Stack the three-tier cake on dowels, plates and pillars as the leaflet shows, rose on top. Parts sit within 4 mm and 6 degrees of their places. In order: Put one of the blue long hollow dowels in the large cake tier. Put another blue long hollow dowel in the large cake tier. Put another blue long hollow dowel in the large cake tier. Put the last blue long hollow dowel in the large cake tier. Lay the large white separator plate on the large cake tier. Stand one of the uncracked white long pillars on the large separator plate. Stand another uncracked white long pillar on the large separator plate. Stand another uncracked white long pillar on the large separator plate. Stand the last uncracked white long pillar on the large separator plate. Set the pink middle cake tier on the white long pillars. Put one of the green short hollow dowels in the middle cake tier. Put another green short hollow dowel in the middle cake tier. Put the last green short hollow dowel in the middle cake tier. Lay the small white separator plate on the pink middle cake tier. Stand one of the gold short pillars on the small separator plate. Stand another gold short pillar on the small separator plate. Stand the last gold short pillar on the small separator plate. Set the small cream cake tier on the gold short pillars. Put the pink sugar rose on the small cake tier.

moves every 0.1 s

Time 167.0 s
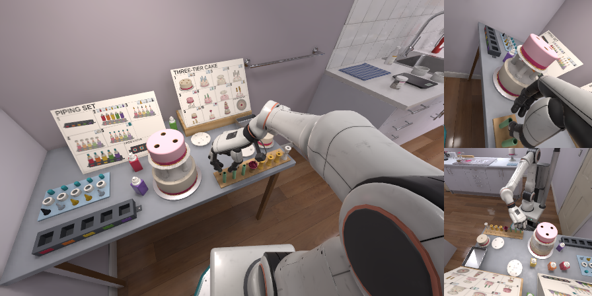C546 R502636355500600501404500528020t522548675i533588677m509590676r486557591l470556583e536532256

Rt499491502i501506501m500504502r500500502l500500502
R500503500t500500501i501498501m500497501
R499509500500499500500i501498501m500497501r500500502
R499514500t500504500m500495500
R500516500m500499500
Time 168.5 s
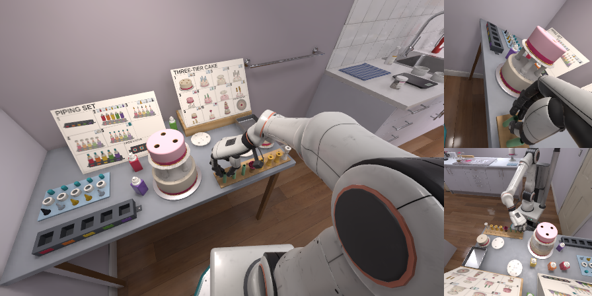C546 R502644355500600501404500527008t522551676i534581678m509582677r486557593l469555584e536532260

Rt501512497i499495498m500495498l501501496
Rt500509497m500495498r500500496
Rt500508498i499495499r500500496l501501496
Rr500500496
Rr500501496l501501497
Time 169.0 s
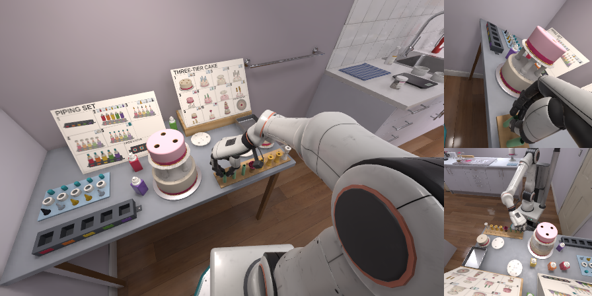C546 R502644355500600501404500527005t522553676i533580677m509580677r486557587l470557578e536532260

Rr500501496l500501497
hold
R501498500t500509497r500501496l500501497
R501495500
R501486500r499501497l500501497
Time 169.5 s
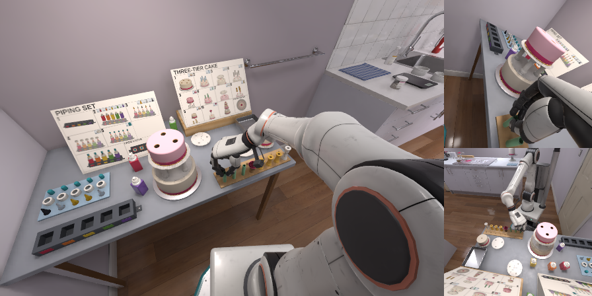C546 R502643355500600501404500527005t522554675i533580678m509580677r486558582l470558574e536532260

R500475500
R499462500r499502498
R498453500
R495448500
R492448501
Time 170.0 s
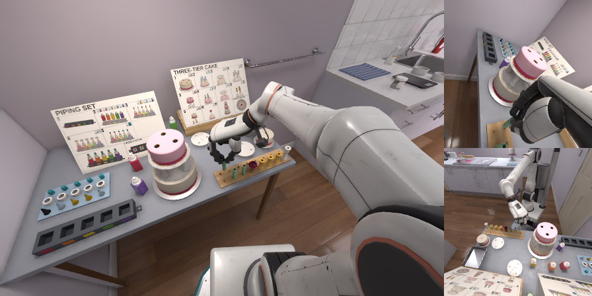C546 R500620355500600502404499527005t522554675i533580678m509580677r485560580l469559572e536532251

R488449503
R485450504
R480452505
R475455506499500501500
R468460507
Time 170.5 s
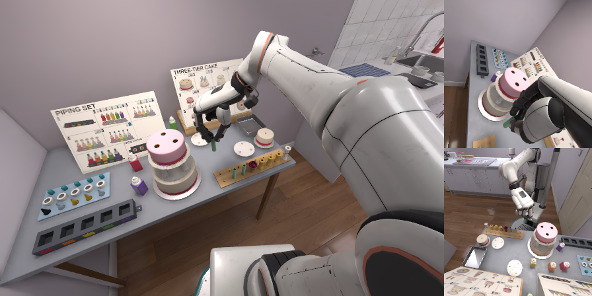C546 R489594358500600501404500527005t522554675i533580678m509580677r485560580l469559572e537532251

R463465508
R458472509
R455478510
R452482511
R451484512
